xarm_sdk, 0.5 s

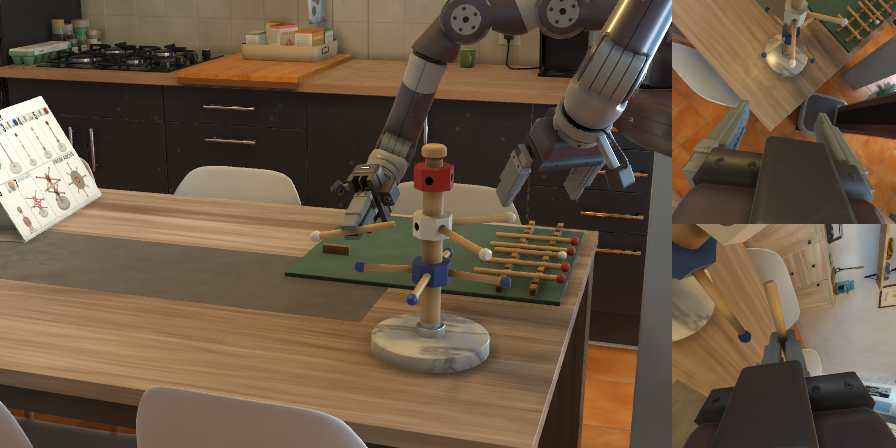R 594 -217 942, 58 70 -42, 39 21 90, 11. L 453 179 1099, 5 -62 -79, -100 -8 0, 94. Base. Camera 1072 1366 1445, -26 -92 -29, -96 27 -1
right.set_servo_cartesian([594.4, -217.2, 942.2, 115.0, -8.5, 136.3])
right.set_gripper_position(97)
left.set_servo_cartesian([453.4, 179.5, 1099.0, -179.8, -38.2, -85.4])
left.set_gripper_position(850)
base.move(0.0, 0.0, 0.0)

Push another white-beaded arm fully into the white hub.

right.set_servo_cartesian([609.7, -141.1, 963.4, 113.5, 2.4, 169.0])
right.set_gripper_position(0)
left.set_servo_cartesian([453.5, 179.5, 1098.9, -179.8, -38.2, -85.4])
